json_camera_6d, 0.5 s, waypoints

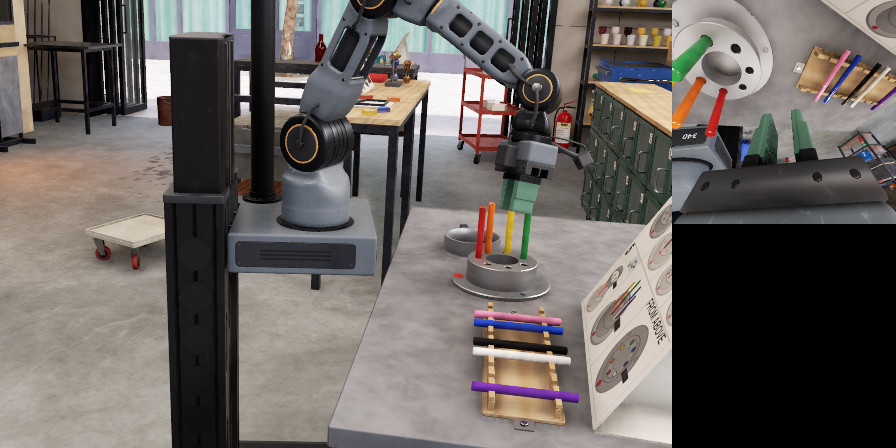R 300 -32 1254, -19 98 7, 32 13 -94, 21. Base. Camera 1330, 3 -96 -28
{"arm": {"position": [0.300, -0.032, 1.254], "rotation": [0.928, 0.155, 0.340, 0.322, 0.127, -0.938], "gripper": 0.021}, "base": [0.000, 0.000, 0.000]}

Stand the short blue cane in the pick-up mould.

{"arm": {"position": [0.256, 0.028, 1.192], "rotation": [0.958, -0.288, 0.005, 0.048, 0.142, -0.989], "gripper": 0.021}, "base": [0.000, 0.000, 0.000]}
